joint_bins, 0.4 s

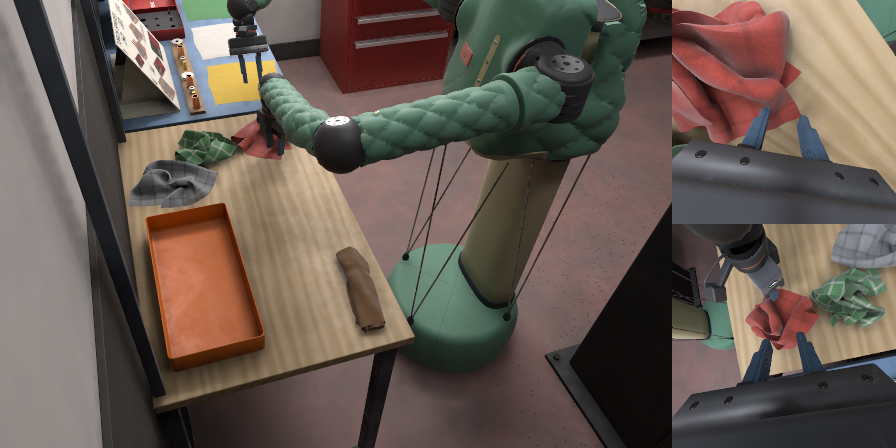R joints 92 73 -100 112 -67 64 -57, 680 -362 1029, 0 51 -86, 100 -2 -1, 34. L joints 88 7 -108 97 85 -72 118, 654 -202 882, 0 1 -100, -45 89 0, 39. Torso joints 732. Base. Camera 967 1176 2011, -25 -65 -72, -95 31 5

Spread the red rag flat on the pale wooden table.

127 129 129 128 130 127 123 80 127 127 128 127 127 128 128 91 128 128 128 128
